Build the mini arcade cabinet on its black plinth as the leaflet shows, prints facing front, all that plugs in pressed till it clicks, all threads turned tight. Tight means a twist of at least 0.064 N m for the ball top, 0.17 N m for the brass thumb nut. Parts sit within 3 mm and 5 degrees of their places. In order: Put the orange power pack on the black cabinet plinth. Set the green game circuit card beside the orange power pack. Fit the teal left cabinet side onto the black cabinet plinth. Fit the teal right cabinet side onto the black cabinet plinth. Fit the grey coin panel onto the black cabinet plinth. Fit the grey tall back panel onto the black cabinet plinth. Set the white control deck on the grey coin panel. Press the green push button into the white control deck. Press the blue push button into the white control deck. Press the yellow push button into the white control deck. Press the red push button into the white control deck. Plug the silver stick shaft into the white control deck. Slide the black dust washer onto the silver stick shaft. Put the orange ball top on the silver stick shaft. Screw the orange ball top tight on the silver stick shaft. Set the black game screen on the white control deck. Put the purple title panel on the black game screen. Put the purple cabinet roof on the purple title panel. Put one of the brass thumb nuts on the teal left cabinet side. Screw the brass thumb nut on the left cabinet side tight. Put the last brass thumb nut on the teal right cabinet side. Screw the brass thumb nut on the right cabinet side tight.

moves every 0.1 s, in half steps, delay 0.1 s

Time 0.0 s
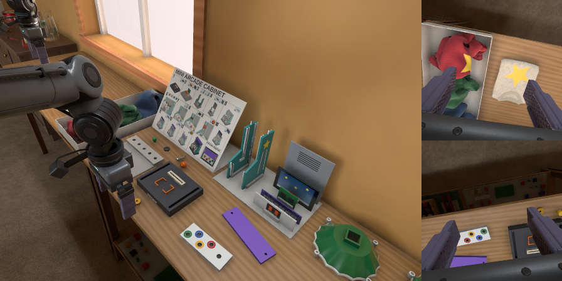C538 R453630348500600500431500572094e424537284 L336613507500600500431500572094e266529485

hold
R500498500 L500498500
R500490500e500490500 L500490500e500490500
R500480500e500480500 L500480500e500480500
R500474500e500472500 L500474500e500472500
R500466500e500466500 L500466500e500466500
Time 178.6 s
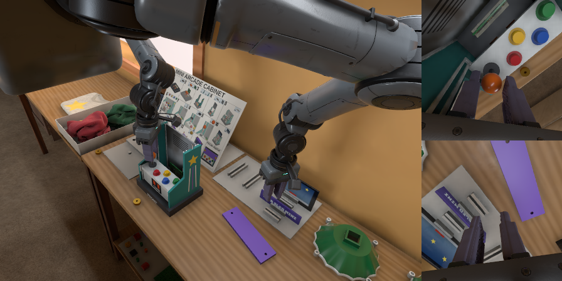C538 R554657380500600500405500469025e561535327 L458654417500600500493500400033e430558480

L501500502500388500500e482518497
L501500502500388500500e496502501
L500500500500386500500e499500503
L499500498500386500500e501500502
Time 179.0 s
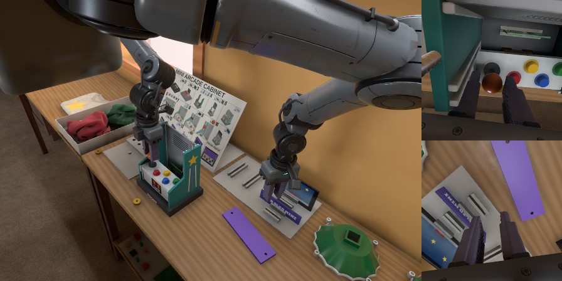C538 R554657380500600500405500469025e561535327 L458654417500600500571500430033e426562480

L499500498500388500500e498502501
L502500499500388500500e500500500
L500500500500388500500e498502501
L500500500500388500500e501498504
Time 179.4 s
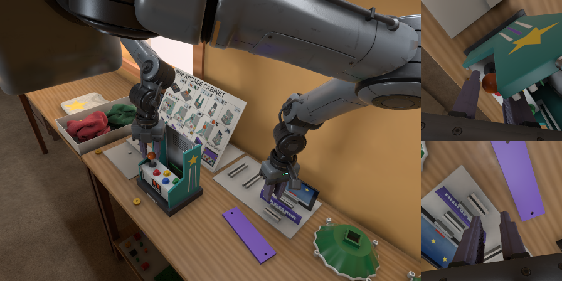C538 R554657380500600500405500469025e561535327 L458654417501600500600499499033e426562479

L500500500500388500500e505494503
L500498500500386500500e502500499
L499500498498386501500e500500500
L497500499498388501500e498500501
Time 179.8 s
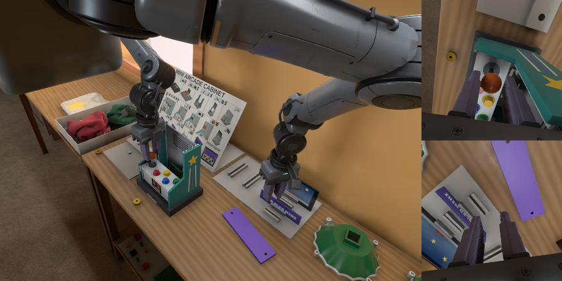C538 R554657380500600500405500469025e561535327 L459654417501600501557499582033e426562479

L501500502500396500500
L500500500500436500500
L500500500500478500500
hold
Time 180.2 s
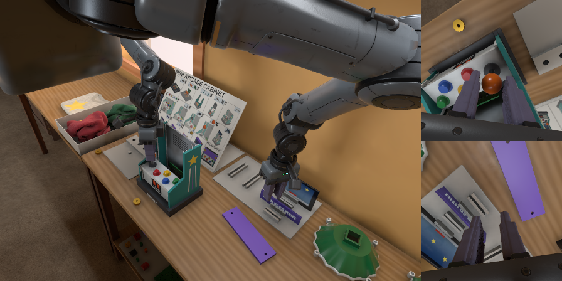C538 R554657380500600500405500469025e561535327 L458654417500600500492500600033e424564479

L500500500
L497500499500502500496
L500500500500508500500
L500500500500520500496
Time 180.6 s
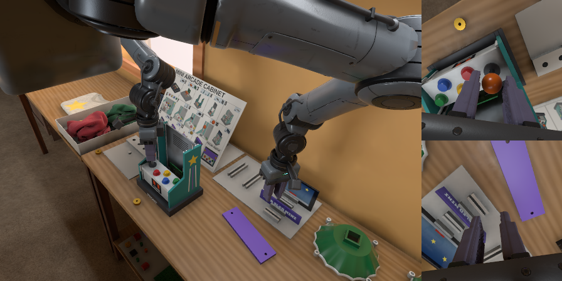C538 R554657380500600500405500469025e561535327 L458654417500600500488500599033e424564479

L500500500500556500500e516484503
L500500500500592500496
L501500502500606500500
L500500500502610499496e528470504
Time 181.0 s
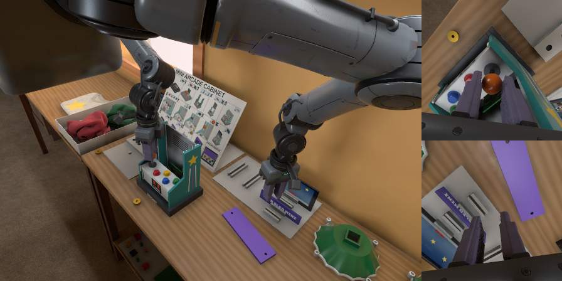C538 R554657380500600500405500469025e561535327 L458654417500600500529500596029e427561480

L500500500500610500500
L502500499500610500500
L500500500500610500496e531470499
L500500500500610500500
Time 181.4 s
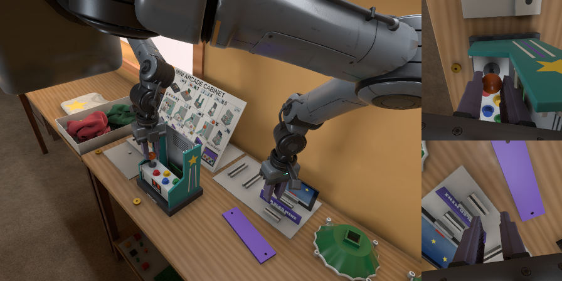C538 R554657380500600500405500469025e561535327 L458654417501600500591499541026e432555480

L500500500502610499496
L499500498502610499500e535466491
L499500498500610500505
L500502500500610500500e515484495
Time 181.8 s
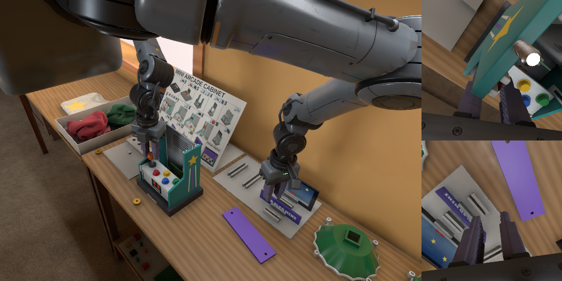C538 R554657380500600500405500469025e561535327 L458654417501600500595499468026e440547479

L500502500500610500500e509494495
L500500500502610499500e502500499
L500500500502608499500e500502500
L498502501500610500500e502498499
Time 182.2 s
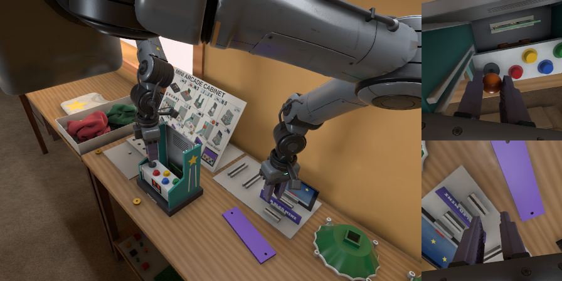C538 R554657380500600500405500469025e561535327 L459654417501600500529500404026e442545478

L498502501500610500500e496504501
L500502500502610499500e499504498
L500502500502610499500e503500497
L500502500500610500500e499502498
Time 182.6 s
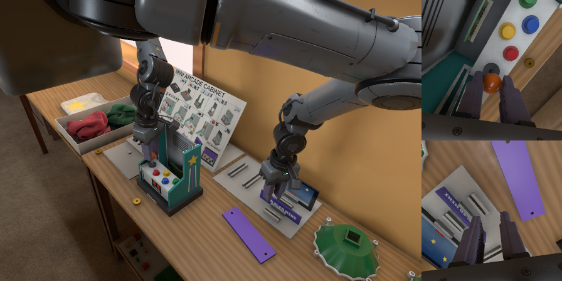C538 R554657380500600500405500469025e561535327 L458654417501600500457500410026e443545478

L500502500500610500500e502498499
L500502500502610499500e500502500
L500502500502610499500
L500502500500602500500
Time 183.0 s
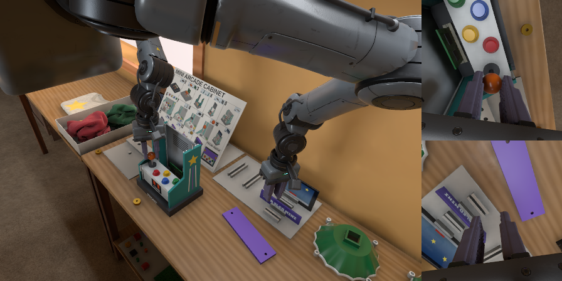C538 R554657380500600500405500469025e561535327 L458654417500600500404500473026e443545478

L500502500500562500500
L500502500500522500500
hold
hold
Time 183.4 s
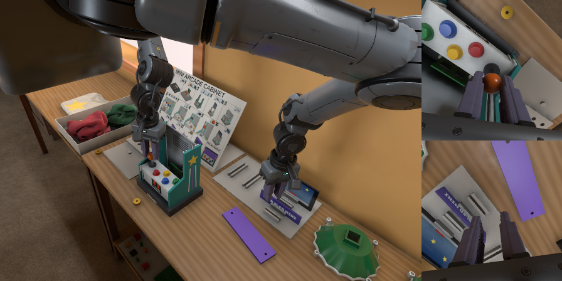C538 R554657380500600500405500469025e561535327 L458654417500600500406500533026e447541477

L500502500501492497510
L500502500500478500507
L500502500500442500500
L500500500499406498500
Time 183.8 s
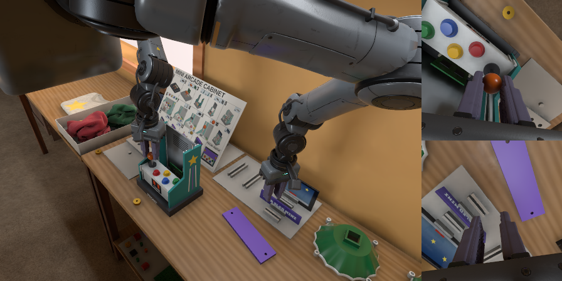C538 R554657380500600500405500469025e561535327 L458654417500600500404500526026e446541477

L500500500499392498500
L500500500500390500500
L502500499500390500500
L502500499500390500500
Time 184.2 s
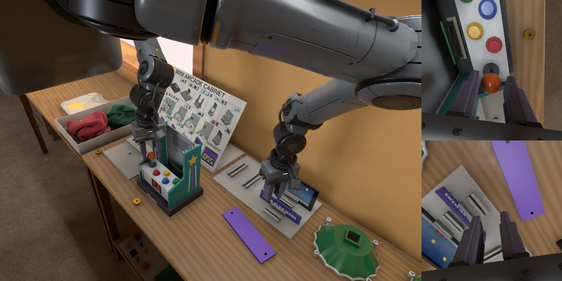C538 R554657380500600500405500469025e561535327 L458654417500600500408500461036e439549479

L500500500500390500500
L500500500499390498500
L500500500499390498500
L500500500500390500500
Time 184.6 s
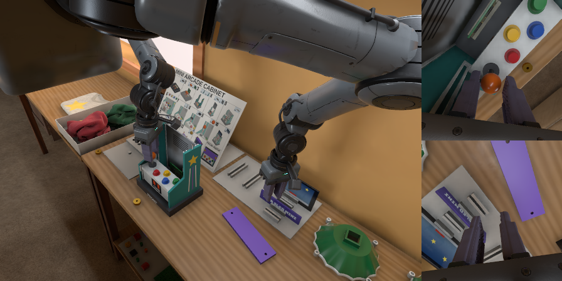C538 R554657380500600500405500469025e561535327 L459654417501600500480500402033e431556480

L500500500500390500500
L501500502500390500500
L499500503500390500500e494504500
L500500500500390500500e501498502
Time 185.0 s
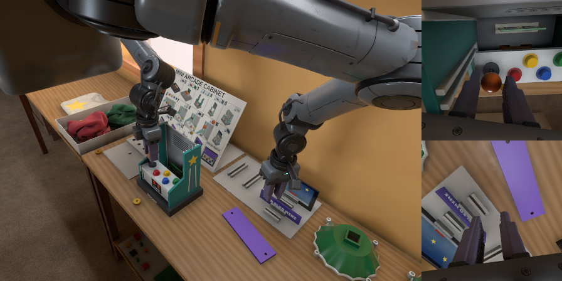C538 R554657380500600500405500469025e561535327 L458654417501600500551500414033e425563479

L502500499500390500500e504496501
L499500498498390501500e498502501
L500500500500390500500e501500502
L498500501500390500500e503498501
